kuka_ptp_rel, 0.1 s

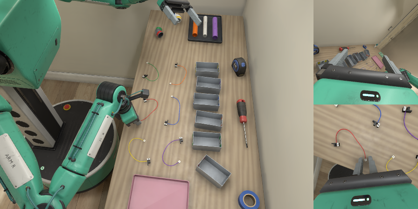R joints 48 43 -61 128 51 -92 -138, 484 -137 21, 29 16 -94, 50 -87 1, 18. L joints 43 42 -28 116 -104 45 18, 637 133 282, 58 -79 -18, -68 -59 42, 110. Torso joints 542. Camera 628 -607 828, -8 56 -82, 99 13 -1

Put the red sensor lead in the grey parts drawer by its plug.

R: PTP_REL {A1 -0.12, A2 -0.05, A3 -0.14, A4 -0.26, A5 -0.22, A6 0.25, A7 -0.13}
